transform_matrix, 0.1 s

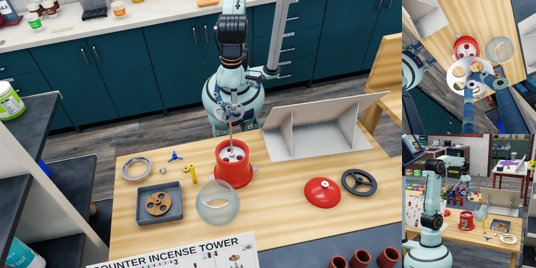R 392 -119 355, 3 -8 -100, 50 -86 8, 87, tips 0 -119 121, 16 7 148, -17 8 148. Base. Camera 1082 -255 939, -71 3 -70, 16 98 -12
matrix: 0.867 0.497 0.031 0.392 0.498 -0.864 -0.075 -0.119 -0.011 0.081 -0.997 0.355; gripper: 0.087; thumb: 0.000 -0.119 0.121; index: 0.016 0.007 0.148; middle: -0.017 0.008 0.148
base: 0.000 0.000 0.000

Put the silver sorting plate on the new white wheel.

matrix: 0.867 0.497 0.032 0.392 0.498 -0.864 -0.076 -0.119 -0.010 0.082 -0.997 0.349; gripper: 0.073; thumb: 0.000 -0.119 0.122; index: 0.011 0.007 0.146; middle: -0.011 0.007 0.146
